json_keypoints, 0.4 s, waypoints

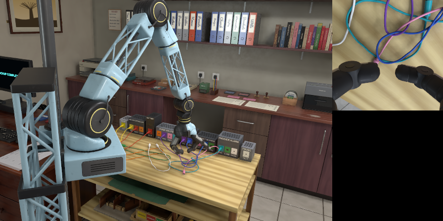R 568 233 899, 9 0 -100, 99 -6 9, 20, tips 0 -23 158, 30 125 157, 0 20 160, -30 124 157. Base. Camera -9 -986 1565, 33 89 -31, 94 -34 4
{"arm": {"points": [556.9, 233.2, 1018.2, 548.2, 234.6, 896.9, 587.6, 232.3, 900.5], "thumb": [0.0, -22.6, 157.9], "index": [30.3, 124.6, 156.9], "middle": [0.0, 20.3, 160.1], "ring": [-30.3, 124.5, 156.9]}, "base": [0.0, 0.0, 0.000]}

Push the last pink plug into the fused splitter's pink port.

{"arm": {"points": [540.5, 202.3, 992.1, 533.5, 207.9, 870.9, 566.6, 187.2, 874.3], "thumb": [0.0, -22.4, 157.9], "index": [30.3, 124.6, 156.8], "middle": [0.0, 20.2, 160.0], "ring": [-30.3, 124.2, 157.2]}, "base": [0.1, 0.0, 0.001]}
